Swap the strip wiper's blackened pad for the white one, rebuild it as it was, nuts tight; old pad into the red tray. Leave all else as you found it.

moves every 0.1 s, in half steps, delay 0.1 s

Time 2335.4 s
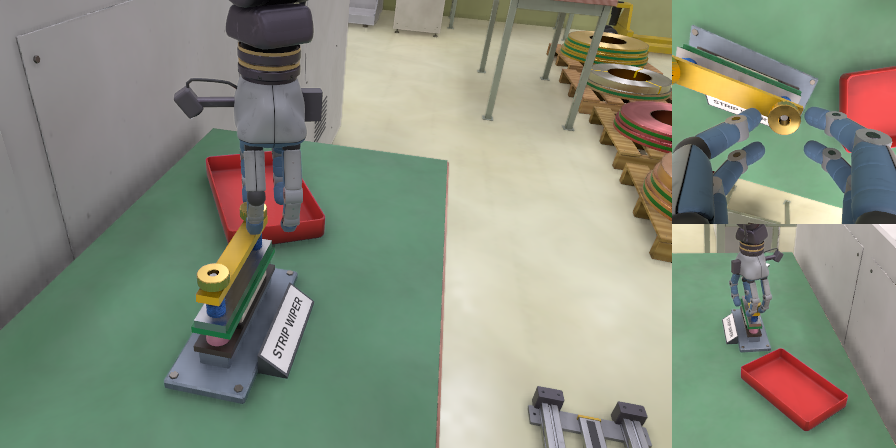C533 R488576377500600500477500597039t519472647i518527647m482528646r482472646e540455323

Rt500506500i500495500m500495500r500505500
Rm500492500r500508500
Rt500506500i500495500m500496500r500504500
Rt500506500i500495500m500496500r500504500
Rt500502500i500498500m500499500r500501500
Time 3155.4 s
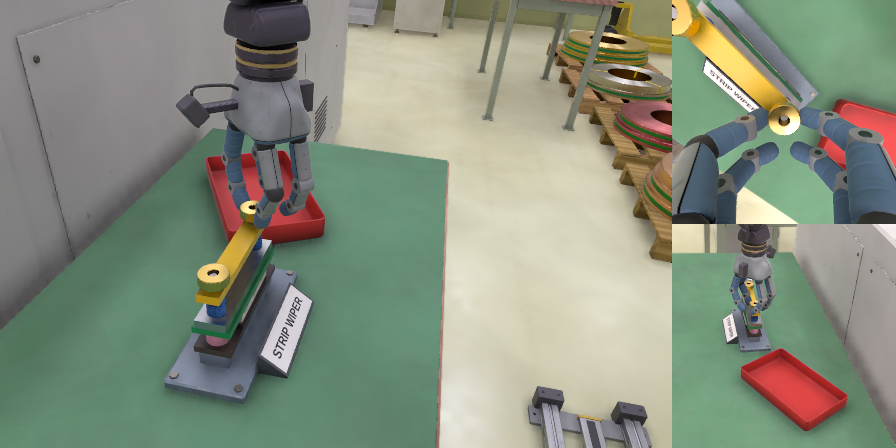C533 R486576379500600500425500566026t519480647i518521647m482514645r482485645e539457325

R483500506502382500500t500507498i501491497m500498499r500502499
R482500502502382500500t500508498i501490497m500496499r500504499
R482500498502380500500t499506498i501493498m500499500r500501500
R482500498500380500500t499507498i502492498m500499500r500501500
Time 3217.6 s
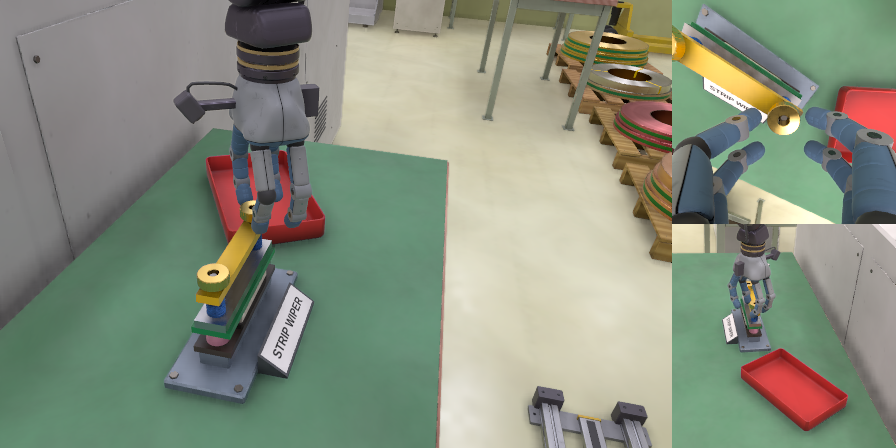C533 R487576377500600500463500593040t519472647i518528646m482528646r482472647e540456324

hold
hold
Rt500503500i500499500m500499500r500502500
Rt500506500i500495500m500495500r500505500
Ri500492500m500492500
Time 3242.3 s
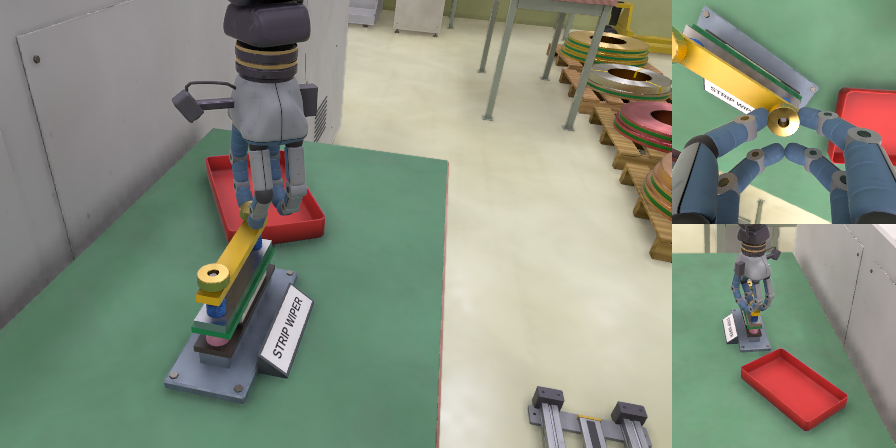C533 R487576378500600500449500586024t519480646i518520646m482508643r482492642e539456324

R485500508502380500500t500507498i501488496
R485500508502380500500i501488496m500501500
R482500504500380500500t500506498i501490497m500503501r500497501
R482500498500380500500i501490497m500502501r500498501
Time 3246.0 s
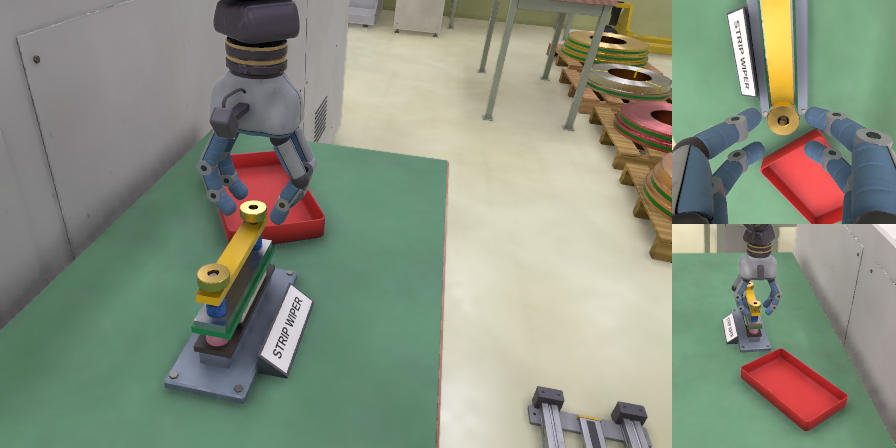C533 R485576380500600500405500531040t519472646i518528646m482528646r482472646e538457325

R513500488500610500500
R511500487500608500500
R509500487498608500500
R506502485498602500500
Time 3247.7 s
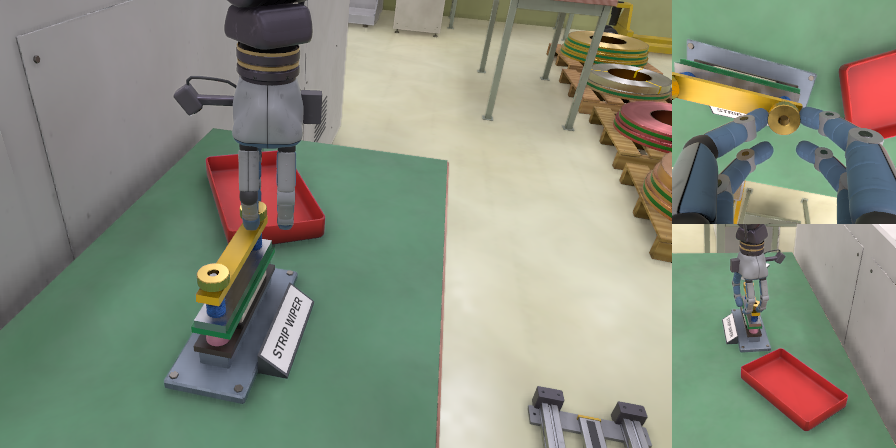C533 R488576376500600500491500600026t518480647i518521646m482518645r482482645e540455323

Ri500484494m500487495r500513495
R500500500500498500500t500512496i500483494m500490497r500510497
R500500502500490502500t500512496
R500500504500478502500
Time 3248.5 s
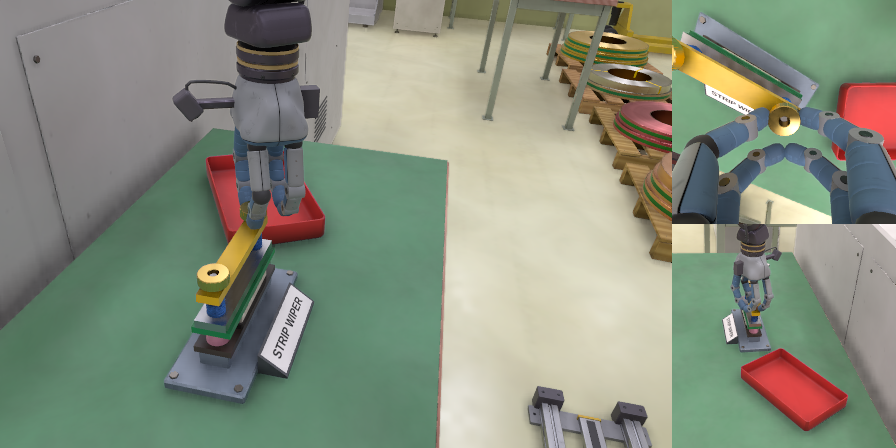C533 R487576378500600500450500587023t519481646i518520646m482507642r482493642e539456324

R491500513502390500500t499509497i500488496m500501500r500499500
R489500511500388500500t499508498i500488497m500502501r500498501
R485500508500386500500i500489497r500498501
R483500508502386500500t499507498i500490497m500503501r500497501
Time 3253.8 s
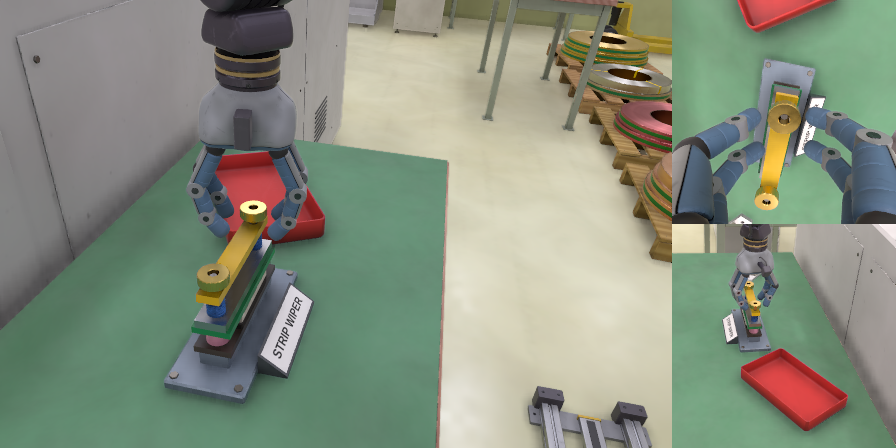C533 R483576371500600500599500483041t519471647i518528647m482528647r482472646e538455321

R488500503500570498500
R496500502500530500500
hold
hold
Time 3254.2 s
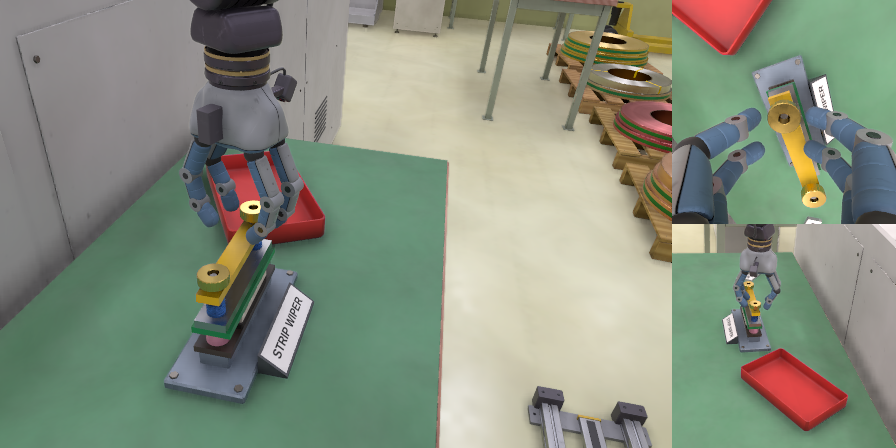C533 R481576372500600500589501453041t519471647i518528647m482528647r482472646e537456321

Rt500502500i500498500m500498500r500502500
Rt500505500i500495500m500494500r500505500
Rt500505500i500495500
Rt500505500i500495500m500494500r500505500
Rt500505500i500495500m500495500r500505500
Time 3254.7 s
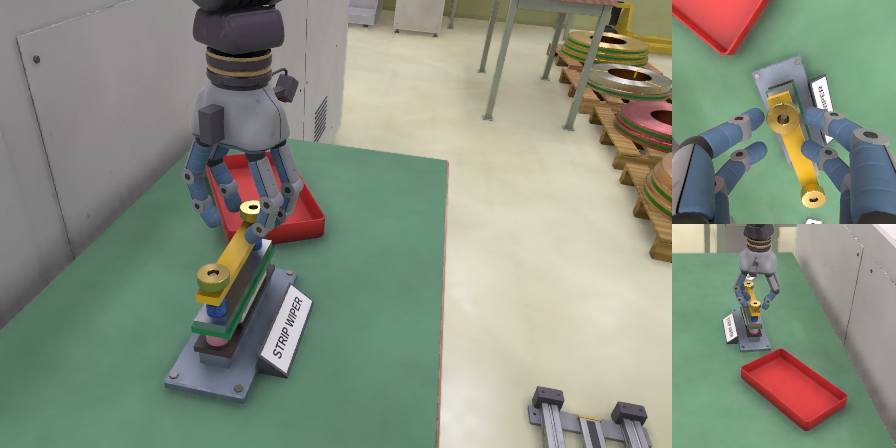C533 R481576372500600500589501454032t519476647i518524647m482523647r482476646e537456321

Rt500505500i500495500m500496500r500505500
Rt500502499i500497499m500497499r500503499
Rt500506498i500491497m500492497r500507498
Rt500510496i500485494m500486494r500512495
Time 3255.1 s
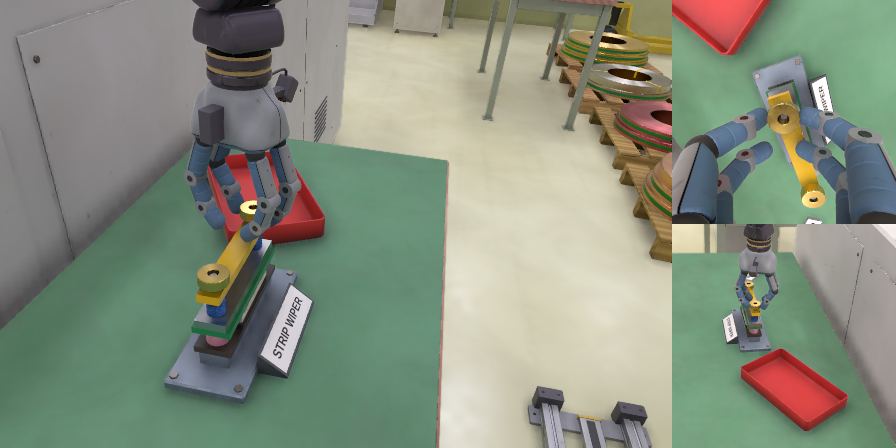C533 R481576372500600500589501454026t519479647i518521647m482518646r482481646e537456321

Rt500511496i500484494m500486494r500513495
R500500500500498500500t500513496i500483494m500489496r500511496
R502500498500490500500
R502498498500478500500
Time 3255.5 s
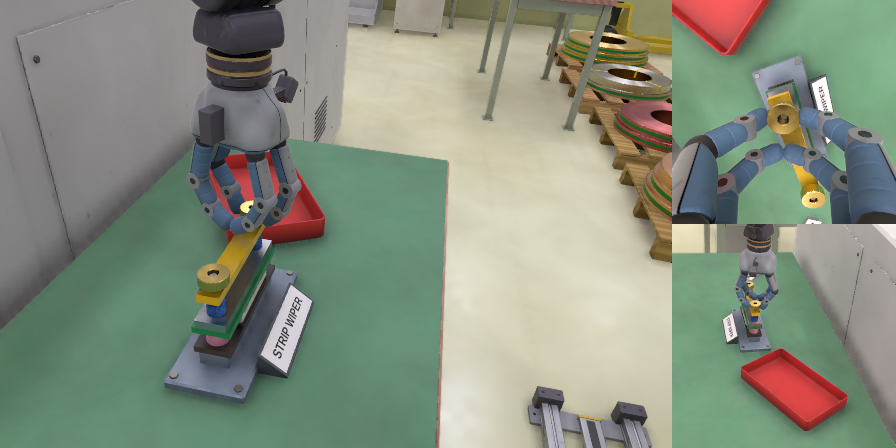C533 R481577372500600500589501455024t519480646i518520646m482505641r482492642e537456321

R506498497500458500500m500497499r500503499
R510500497500438500500t499510496i500485495m500499500r500501500
R514500498502414500500t499509497i500487496m500501501r500499501
R516500500502396500500t499508497i500488496m500502501r500498501
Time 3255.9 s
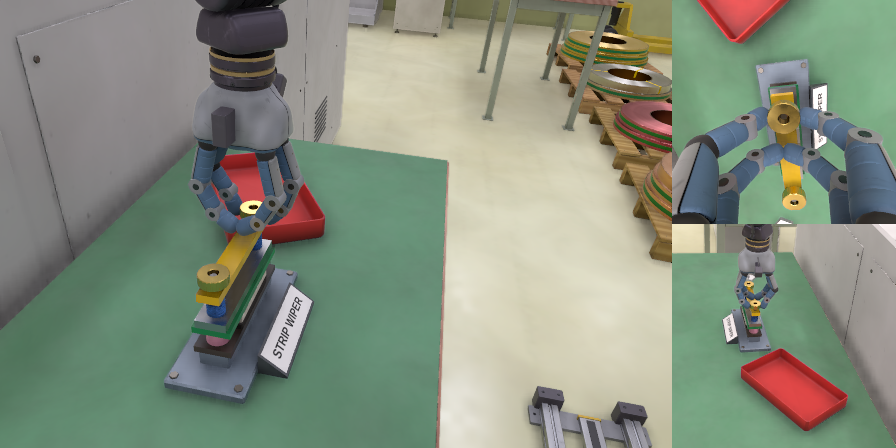C533 R483576371500600500599500487024t519480647i518520646m482506642r482492642e538455321

R517498506502386500500t499507498i500489497m500503501r500498501
R515498508500384500500i500490497m500503501r500497501
R513500511500384500500t499507498i500490497
R512500515502384500500t500506498
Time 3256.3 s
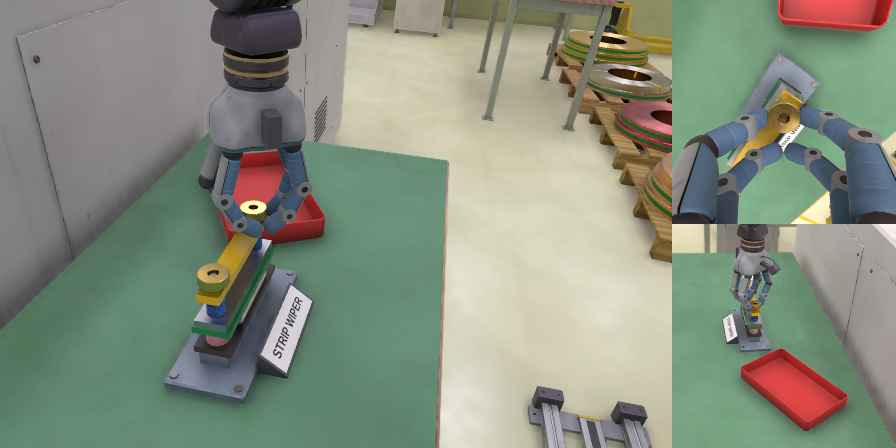C533 R486576372500600500580500560025t519480647i518521647m482508643r482490644e540455321

R510500515502384500500
R508500515500382500500i500489497
R502500518500384500500t500507498i500488497m500499500r500501500
R498500516500384500500i500488496r500502499
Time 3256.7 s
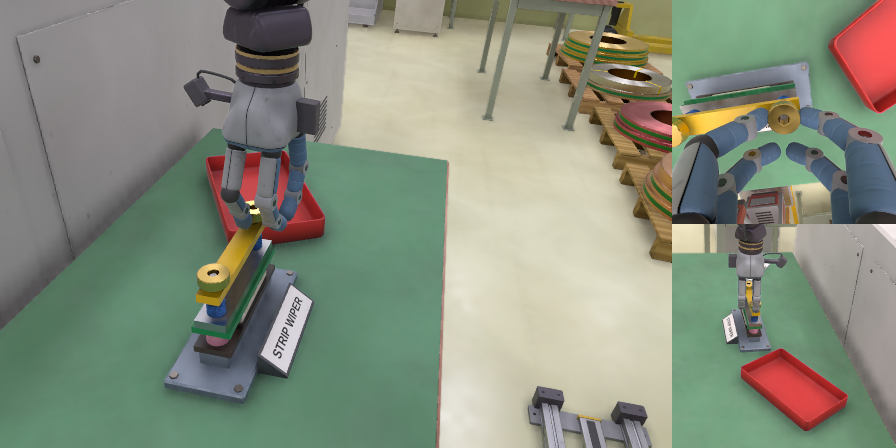C533 R488576375500600500511500599025t519480647i518521647m482509643r482489644e540455323

R498500516502384500500t499508497i500488496
R494500515500382502500i500489497r500501500
R489500513500382500500t499506498i500490497m500501501r500499501
R487500512502384500500r500498501
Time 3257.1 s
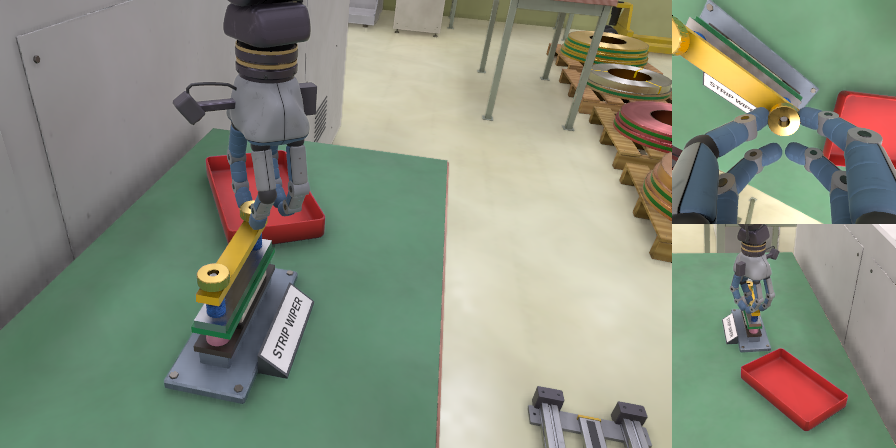C533 R487576379500600500436500576024t519480646i518521647m482508643r482490643e539457325

R483500508502384500500i500490497m500502500
R485498508502384500500i500491497r500498500
R482500502500384500500t499505499i500493498m500503501r500497501
R482500498500384502500t499506498i500491497m500501500r500499500
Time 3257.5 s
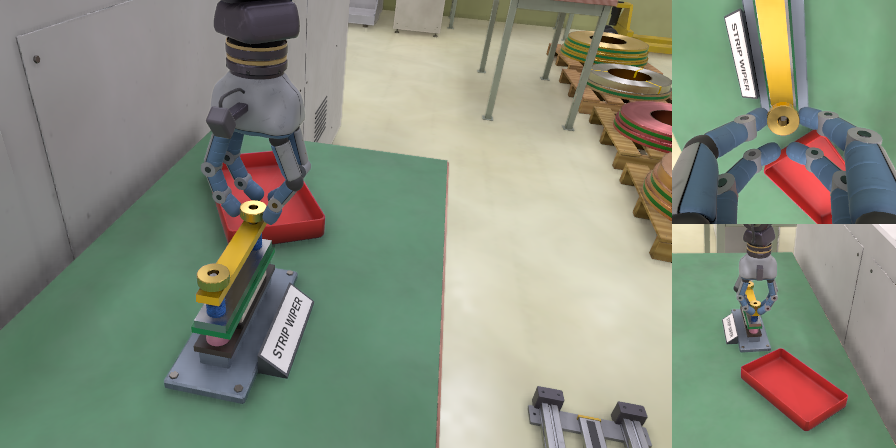C533 R484576380500600500400500506025t519480647i518520647m482510644r482488644e537458326

R482500498500384502500t499509497i500489496m500497499r500503499
R485500492502382500500
R485498490502382500500i500489497m500496499r500504499
R488500485502384500500i500488496
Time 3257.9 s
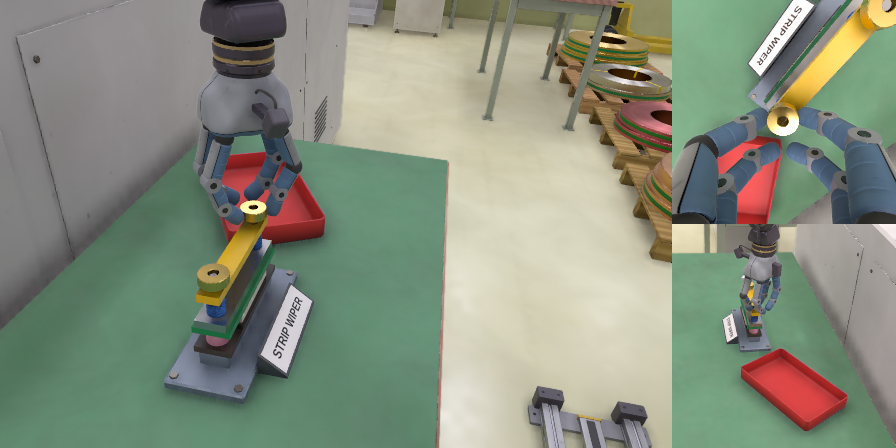C533 R480576379500600500427500432024t519479647i518520646m482508643r482490644e535458325

R490500485500384502500
R492500483500384502500t500508497i500490497m500501500r500499500
R500500482500384500500t500507498i500493498m500504501r500496501
R500498482502388502500
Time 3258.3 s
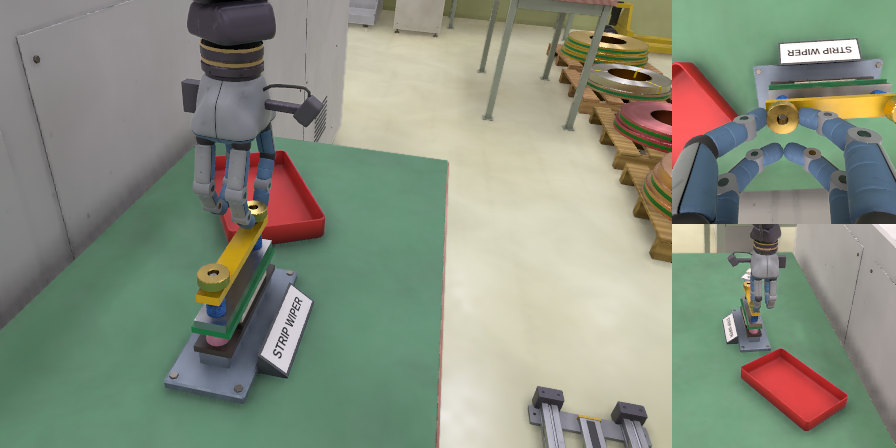C533 R479576376500600500499500400025t519479647i518520646m482507643r482491643e535458324

R502500486502406500500t499508498i500492498m500501501r500499501
R505500489500428500500t499510497i500489497m500497499r500503499
R504500496500460500500t499511496i500487496m500496498r500504498
Rt500509497i500488497m500497499r500502499
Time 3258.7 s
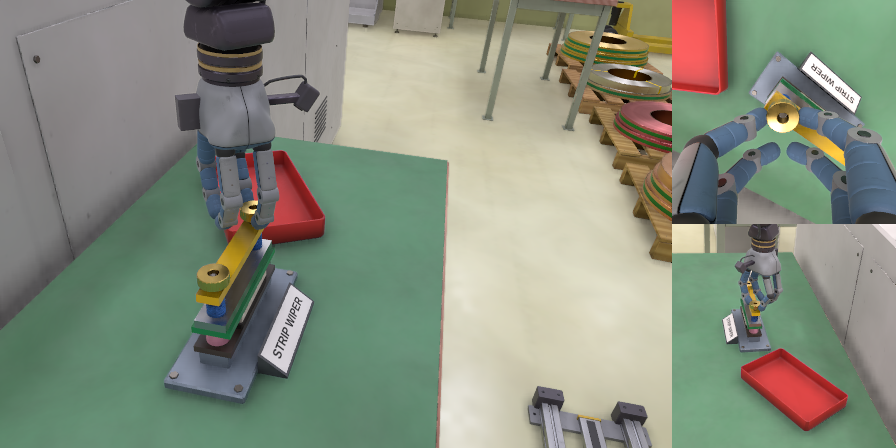C533 R479576373500600500556500417024t519479647i518520647m482508643r482490644e536457322

R500500500500498500500t500508497i500491497m500501500r500499500
Rt500507497i500492497m500503501r500497501
Rt499505498i500494498r500498501
R500500500500506500500t500502500i500498500m500499500r500501500
R500500502500514500500t500500501i500500501
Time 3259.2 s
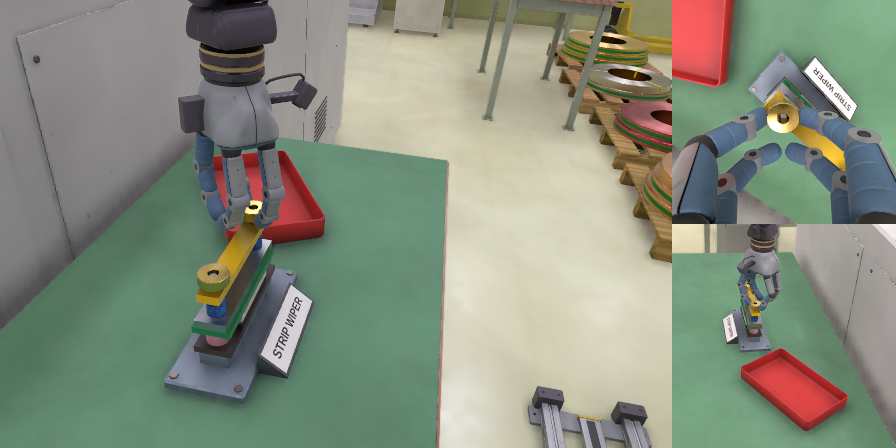C533 R480576373500600500558500418025t519479647i518520646m482509643r482489644e536457322

R498500504500528500500t500499500i500501500m500499499r500501499
R497500506500544500500r500499500
R497500510500570500500t500499499i500501499m500502500r500498500
R498500514498594500500t500497499i500503499m500504500r500496500
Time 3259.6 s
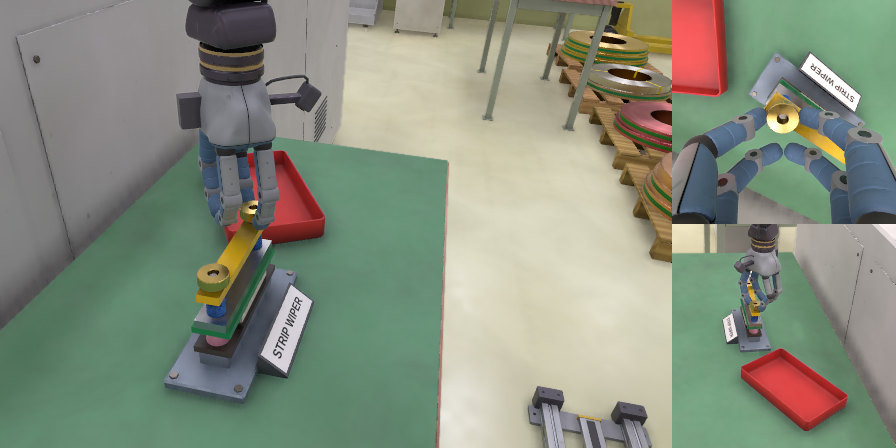C533 R479576374500600500542500409028t519477647i518522647m482508642r482490643e536457323

R500500516498606500500t500494500i500506500m500511502r500489502
R500500516498608500500t500494500i500507500m500516503r500486502
R504500516500608498500t500497500i500504500m500515503r500487503
R508502515500610498500m500511502r500491502
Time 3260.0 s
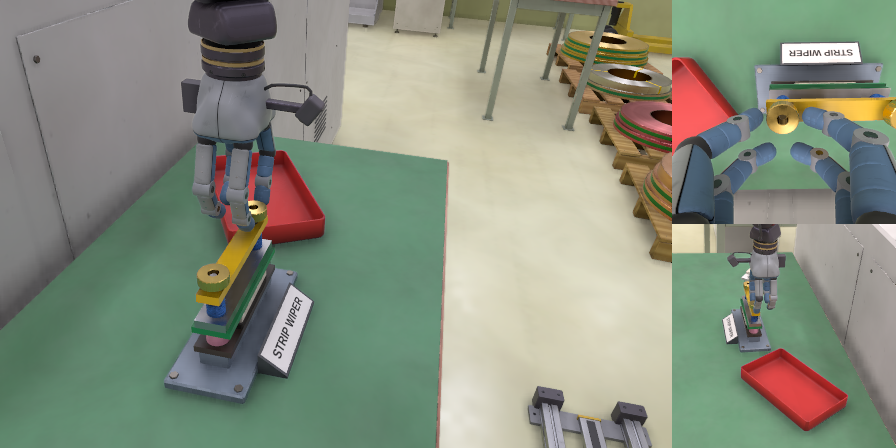C533 R479576377499600500465500406040t519472647i518527647m482519645r482479645e535458325

R512500513500610500500
R513500511500610500500m500503501
R515500506498610500500
R517502504498608500500r500499500
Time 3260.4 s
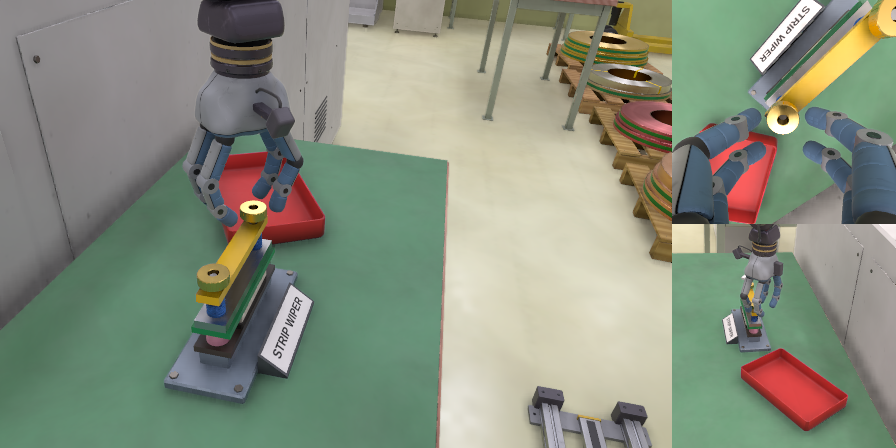C533 R481576380500600500414500449040t519472646i518528646m482527646r482473646e536458326

R516500502500608500500
R516500498500608500500
R516500496498610500500
R515500492498610500500
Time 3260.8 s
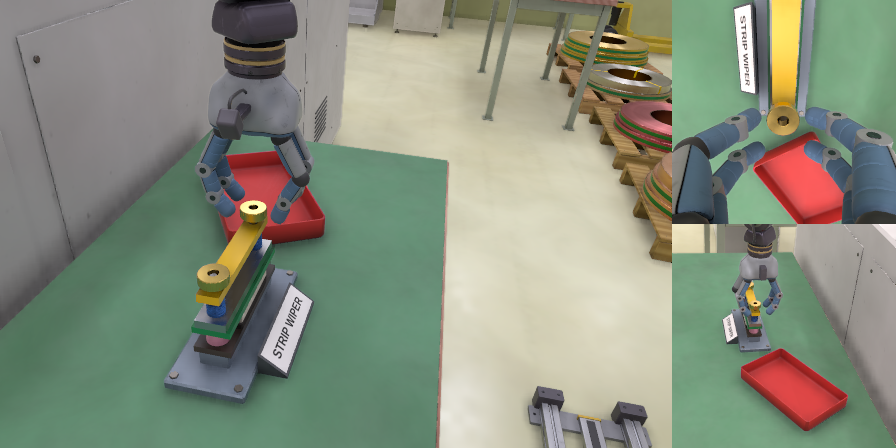C533 R485576380500600500405500532040t519472646i518528646m482528647r482472646e538457325

R513500490500610500500
R511498487500608500500
R508500485498608500500
R506502485498602500500
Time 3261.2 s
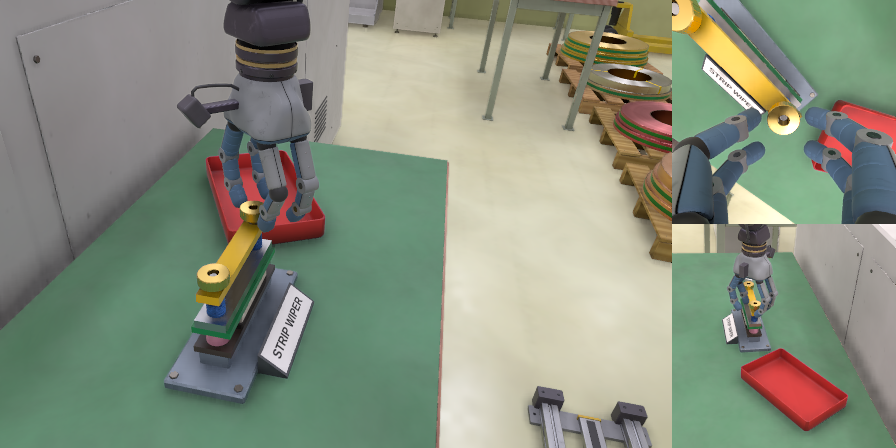C533 R487576378500600500454499589040t519472646i518528646m482528647r482472646e540456323

R503500492500566498500
R500500496500528498500
hold
R500500500
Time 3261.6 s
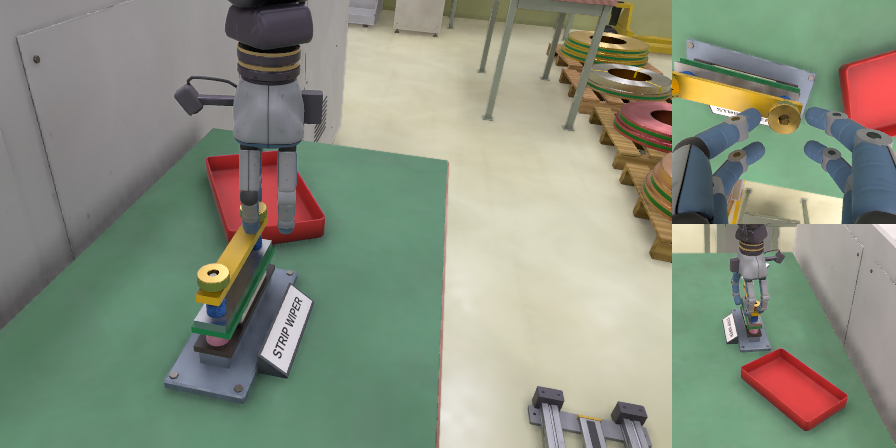C533 R488576376500600500491500600040t519472646i518528646m482528647r482472646e540455323

Rt500502500i500499500m500498500r500501500
Rt500505500i500495500m500495500r500505500
Rt500508500i500492500
Rt500505500i500495500m500495500
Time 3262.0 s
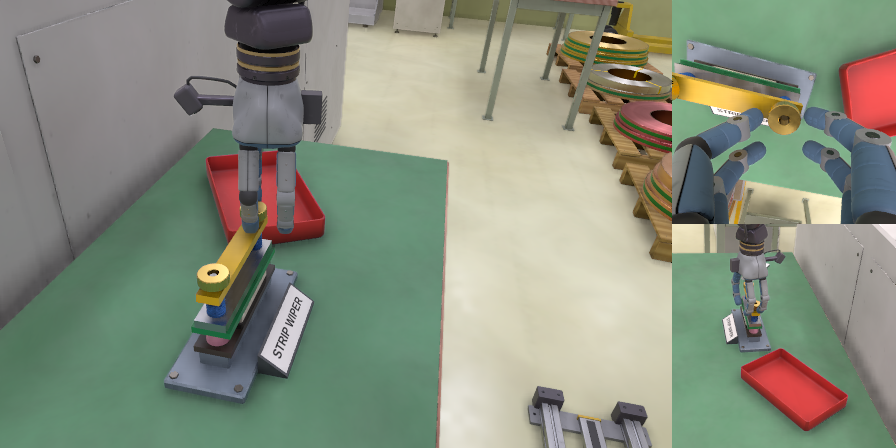C533 R488576376500600500491500600032t519476646i518524646m482524646r482475646e540455323

Rt500505500i500495500m500495500r500505500
Rt500504500i500501500m500495500
Rt500501500r500504500
Rt500504498i500493498m500495498r500504498
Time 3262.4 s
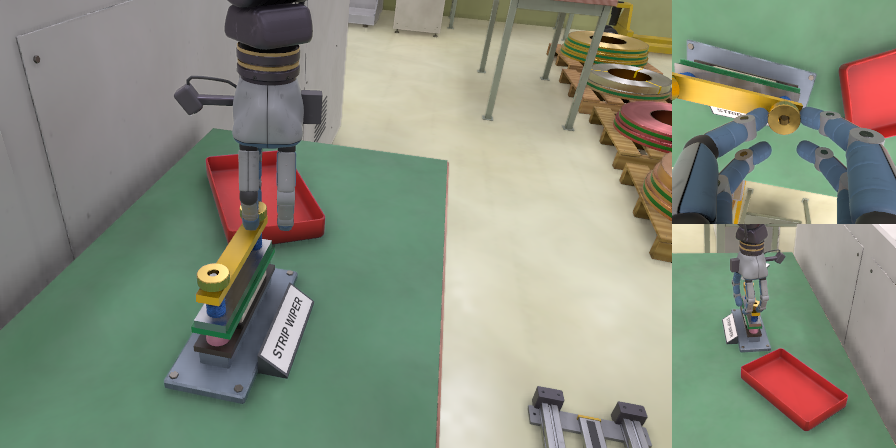C533 R488576376500600500491500600027t519480647i518523647m482519646r482480646e540455323

Rt500508497i500486496m500490496r500510496
Rt500511496i500482494m500486494r500514495
R500500500500498500500m500489496r500511496
R500500502500490500500t500513496i500483494m500492498r500508498
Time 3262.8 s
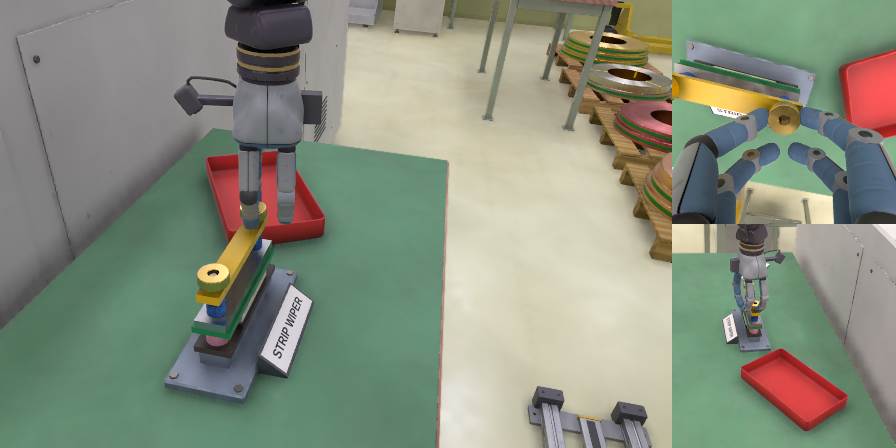C533 R488576376500600500491500600024t519480646i518521646m482509642r482490643e540455323

R500500502500478502500m500497499
R499500506500458502500r500503499
R497500508500440500500t499510497i500484495m500499500r500501500
R493500511500416500500t499509497i500486496m500502501r500499501
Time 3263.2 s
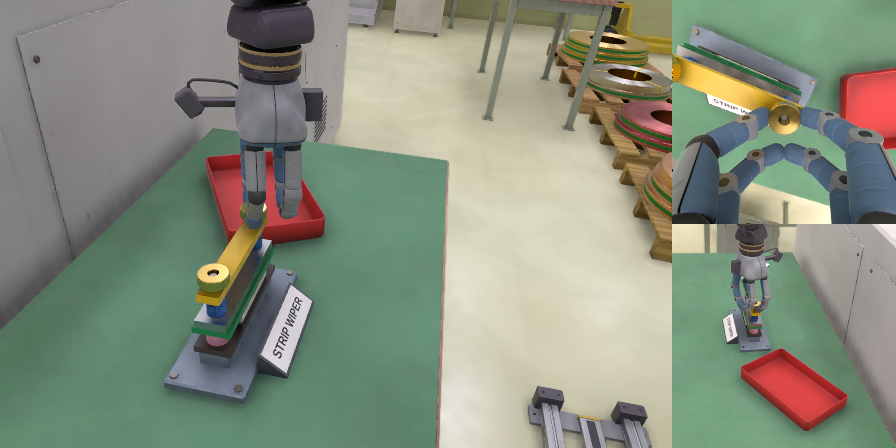C533 R487576377500600500465500594024t520481647i518521646m482506642r482493642e540456324

R491500513502398500500t499507498i500488497m500503502r500497502
R491500513502390500500t499505498i500491498m500505502r500495502
R489500511502388500500t499504498i500493498m500506502r500494501
R485500510502386500500t499503499i500495499m500506502r500493502
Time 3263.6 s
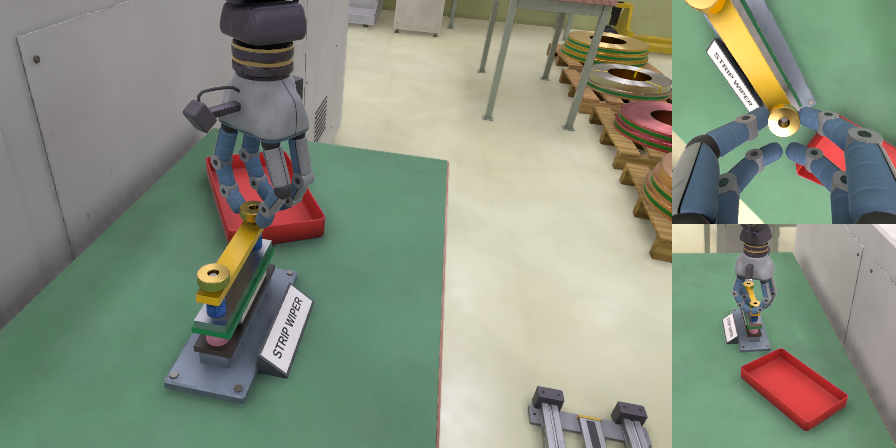C533 R485576379500600500412500547024t519480647i518521647m482511644r482489644e538457325

R483500506502386500500m500505501
R482500500500388500500t499507498i501492498m500499500r500501500
R484500498500388500500t499511496i501487495m500493497r500507497
R483500496500388500500t499513496i501485495m500490497r500510496
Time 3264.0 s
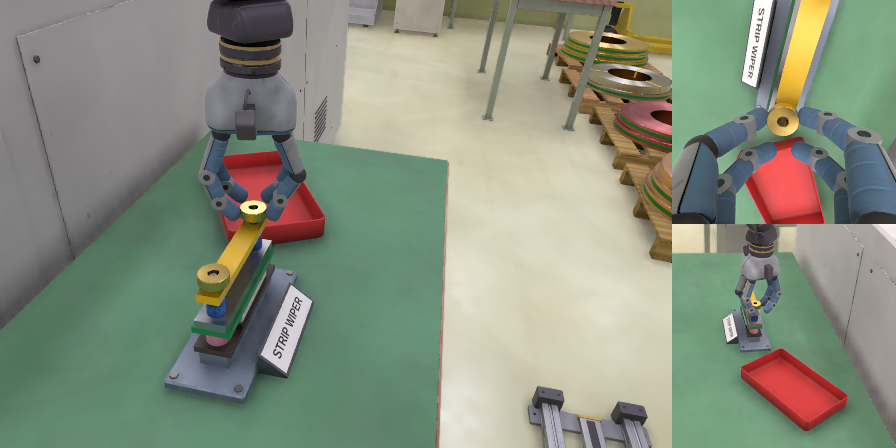C533 R482576380500600500405500470025t519480647i518520647m482512644r482487645e536458326

R485500492502388502500t500512496m500493497r500507497
R485498492502388502500t499510497i501487496m500498499r500502499
R488498485502388500500t499508497i501491497m500503501r500497501
R490500485500388500500t499507498m500504502r500496502
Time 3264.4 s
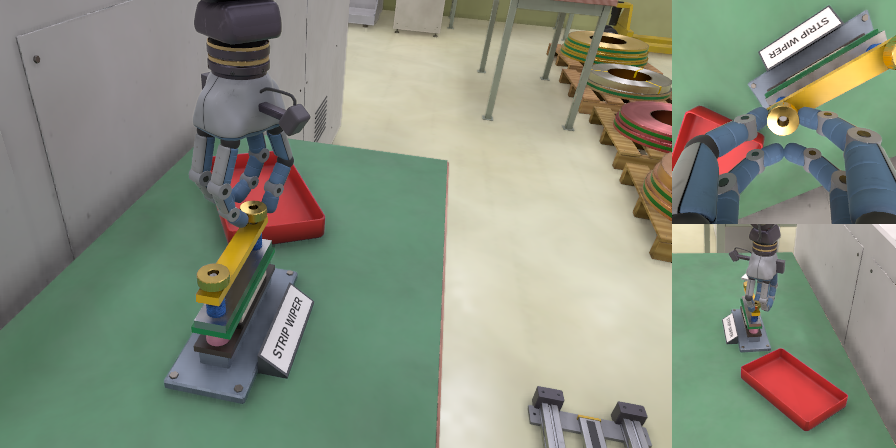C533 R480576378500600500453500412024t519479647i518520647m482507642r482492642e535458325

R492500485500388502500i501493498m500505502r500495502
R500500482500388500500t499506498i501494498m500505501r500495501
R502500482502390500500t499507498i501493498m500502501r500498501
R502500486500408500500t500508498i501492498m500499500r500501500
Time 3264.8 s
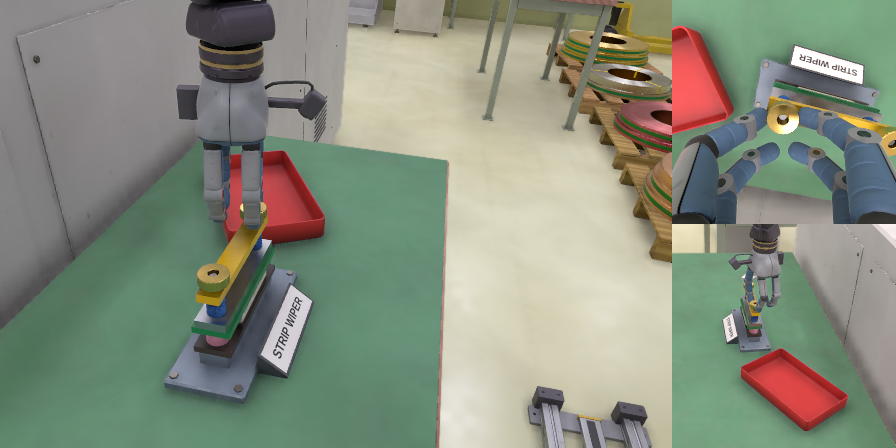C533 R479576375500600500529500404025t519479647i518520647m482512644r482487644e535457323

R503500490500430502500t500512496i501488496m500495498r500505498
R503500494500460500500i501486495m500494497r500506497
Rt499510497i501488496m500497499r500503499
Rt499508497i501490497m500501501r500499501
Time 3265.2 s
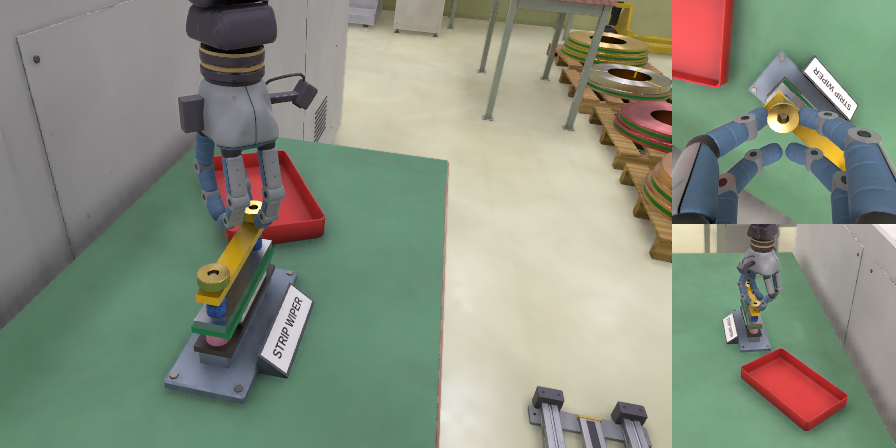C533 R480576373500600500558500419024t519480647i518520646m482508642r482492642e536457322

Ri501492498m500504502r500496502
Rt500505498i501494498m500503501r500497501
R500500500500506500500t500502500i500498500m500500499r500500499
R498500500500514500500t501500500i500501500m500498499r500502499
R496500504500528500500t500499500
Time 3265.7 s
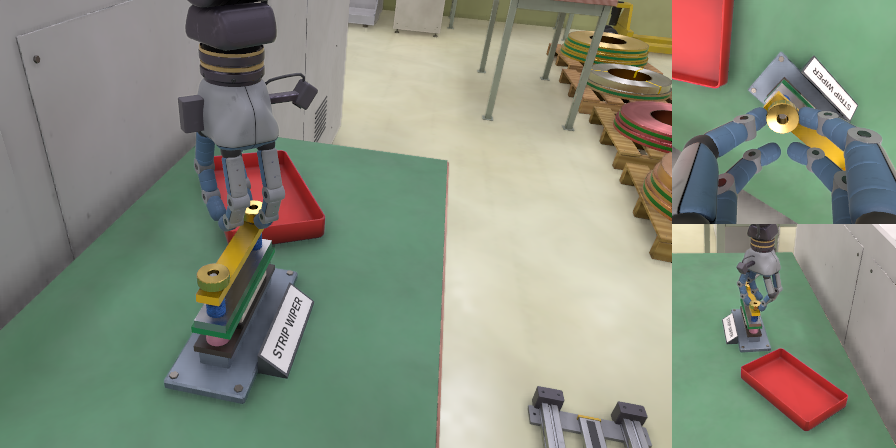C533 R480576373500600500556500417026t519478647i518520647m482510643r482489643e536457322

R497500506500546500500i500501500m500500499r500500499
R497500510500574500500i500501500m500501500r500499500
R498500514498598500500t500498499i500503499m500503500r500497500
R500500518498612500500t500494499i500506499m500511502r500489502
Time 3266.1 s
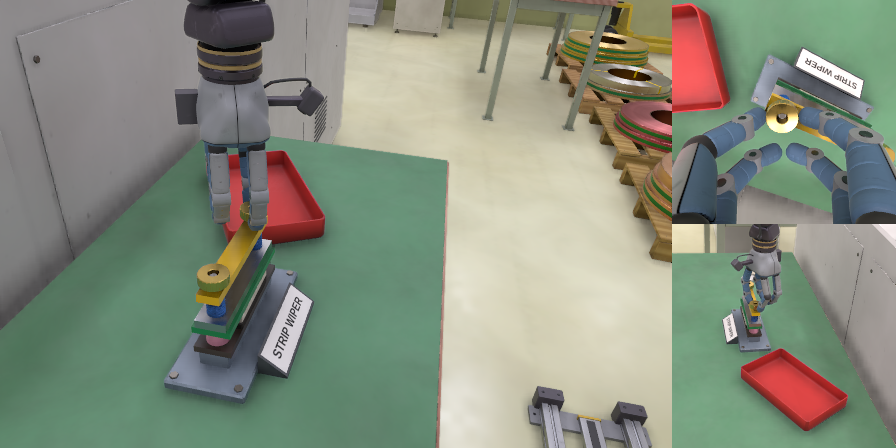C533 R479576375500600500510500400029t519477647i518522647m482510643r482489643e535458323

R502500518498616500500t499492499i500507500m500515503r500486503
R506500515500616500500t499496500i500504500m500514503r500486503
R510502515500616500500m500510502
R514500513500616500500t500502500m500506501r500495501
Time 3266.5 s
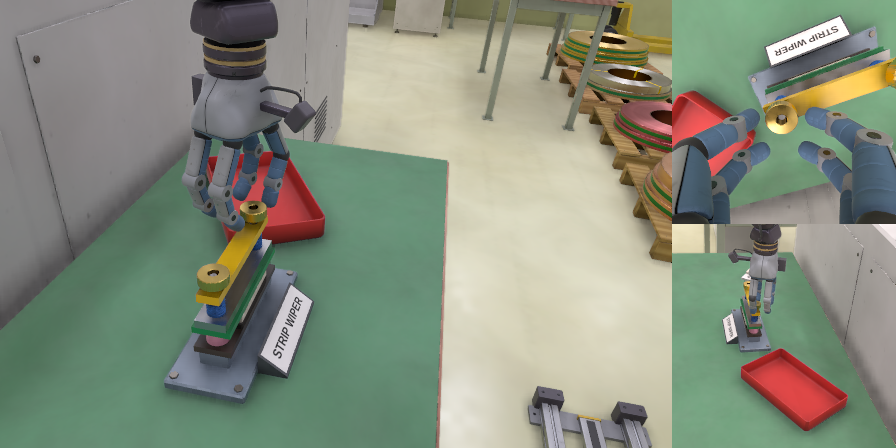C533 R480576378500600500442500418041t518470646i518528646m482523646r482476645e535458325

R515500510498616500500r500497501
R517500506498616500500
R517500504498616498500
R518500500500616498500
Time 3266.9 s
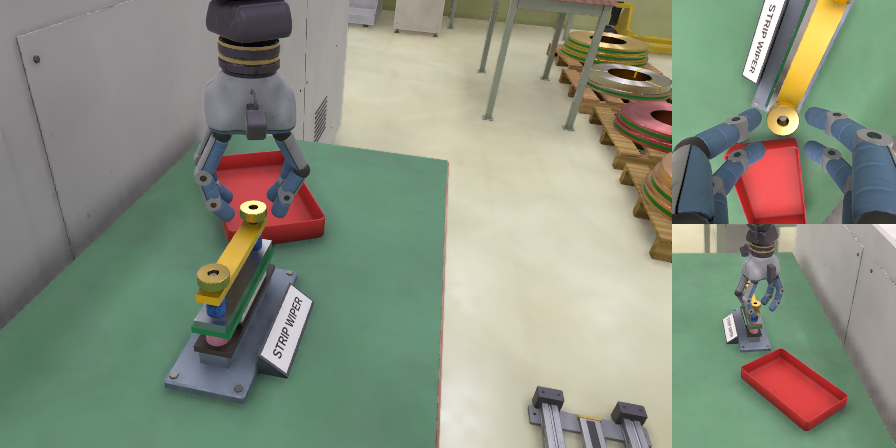C533 R483576380500600500400500496040t518472646i518528646m482527646r482472647e537458326

R518500498500616500500
R515500492500616500500
R513500490498616500500
R511500487498616500500
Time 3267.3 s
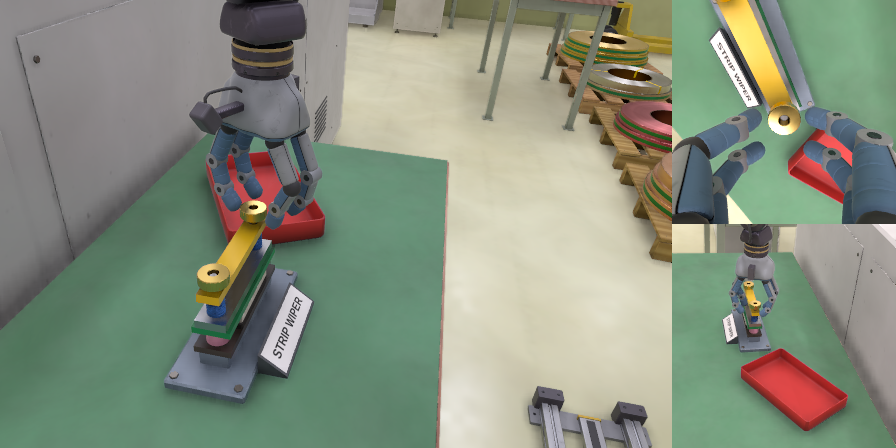C533 R486576379500600500428500570040t518472646i518528646m482527646r482472647e539456325

R510500485500616500500
R506502483500616500500
R502500484498616500500
R498500482498616500500
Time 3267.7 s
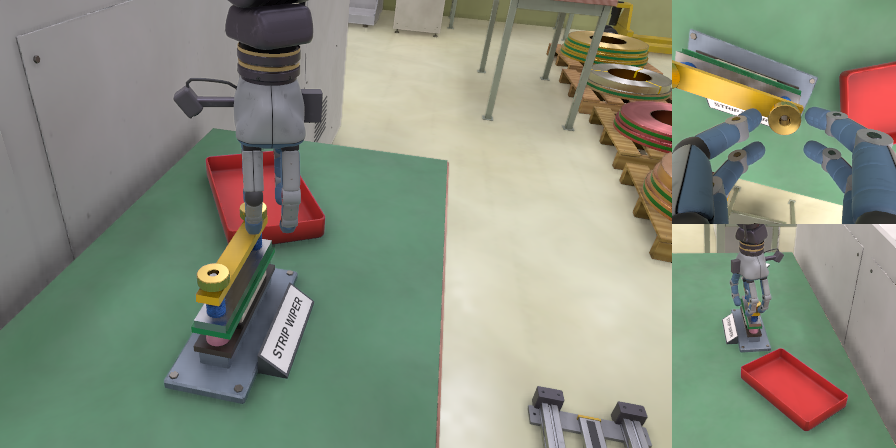C533 R488576376500600500501500600040t518472646i518528646m482527646r482472647e540455323

R496500482498616500500
R492500485500616500500
R488500487500616500500
R484500488498616498500
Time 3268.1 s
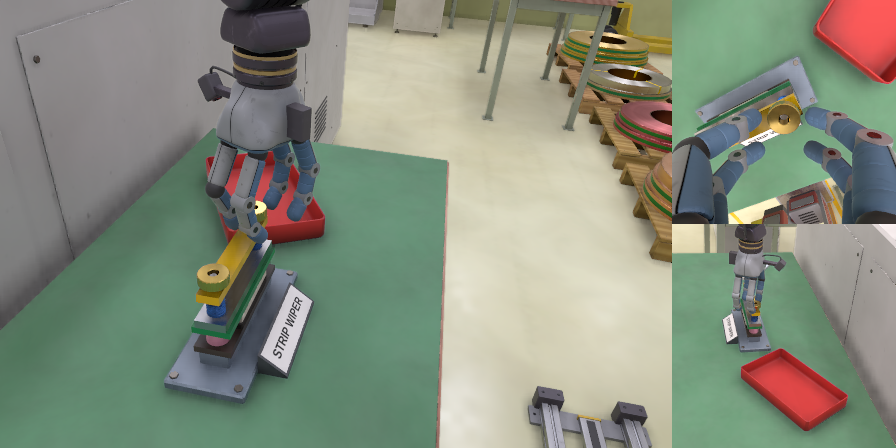C533 R486576373500600501574500568040t518472646i518528646m482527646r482472647e540455321

R485500492498616500500
R483500496498616500500
R484500498500616500500
R482502502498616498500
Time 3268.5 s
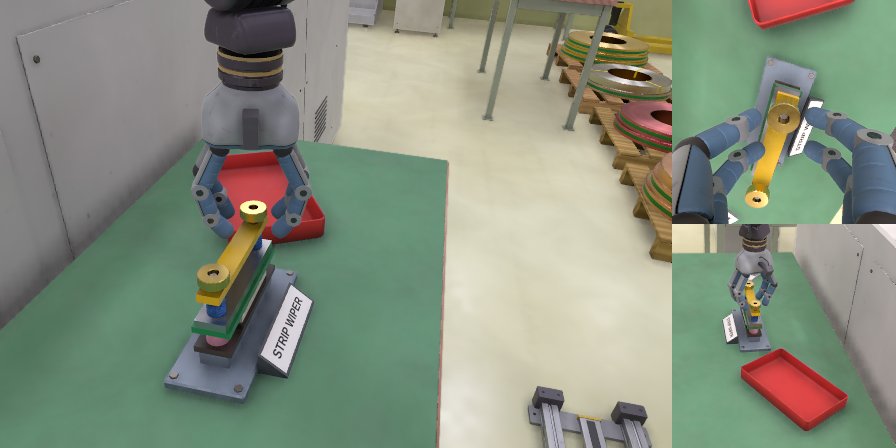C533 R483576371500600500600500493040t518472646i518528646m482527646r482472647e538455321

R484500504498608500500
R489500505500570500500
R496500500500530500500
hold
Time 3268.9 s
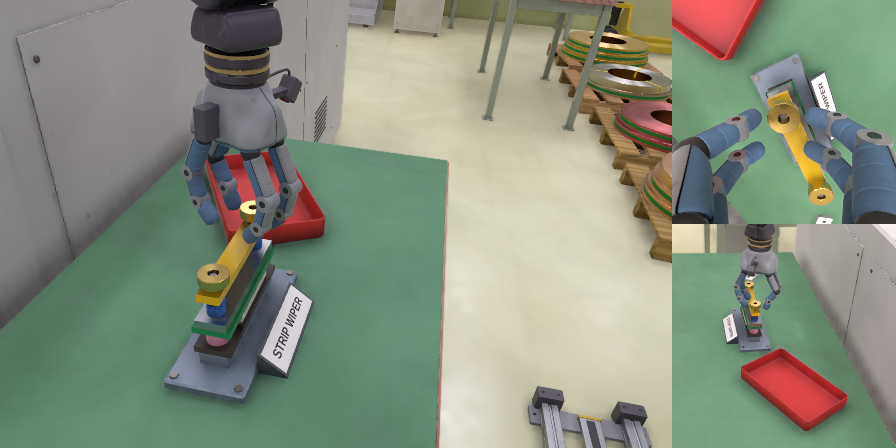C533 R481576372500600500583500445040t518472646i518528646m482527646r482472647e537456322

R502500500500500500500
Rt500501500i500499500m500499500r500502500
Rt500505500i500496500m500496500r500505500
Rt500508500i500492500m500492500
Rt500505500i500496500m500496500r500505500
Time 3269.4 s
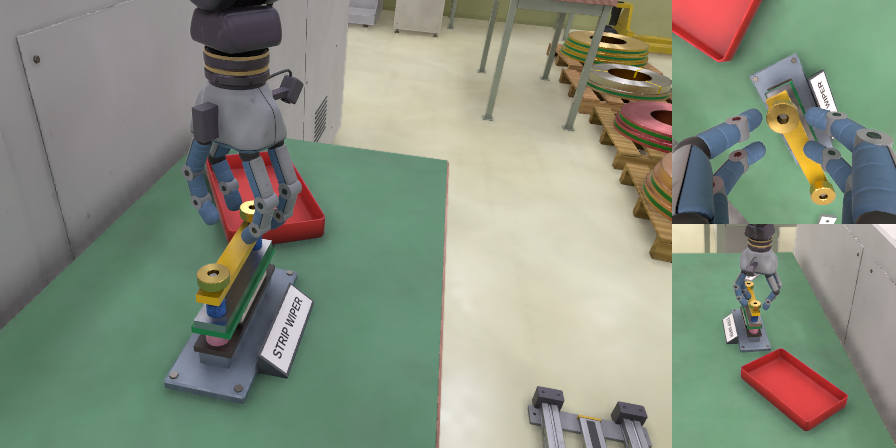C533 R481576372500600500583500444035t518475646i518526646m482526646r482475647e537456322

Rt500505500i500496500m500496500r500505500
Rt500499500i500496500m500496500r500505500
Rt500504499i500494499m500495499r500505499
Rt500508497i500489497m500490497r500509496
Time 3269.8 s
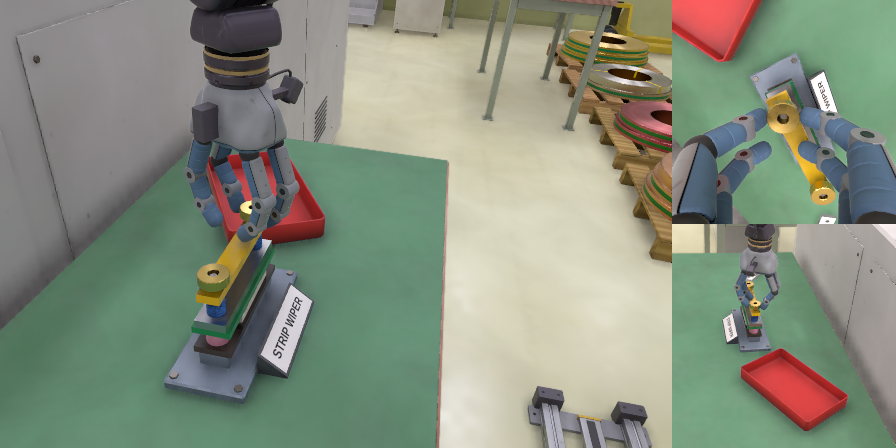C533 R481576372500600500583500445027t518478647i518522646m482521646r482480647e537456322

R500500500500498500500t500511496i500487495m500489495r500511495
R500500500500490500500m500491496
R502500498500478500500t500512497i500486495m500493498r500507498
R506500497500460500500i500485495
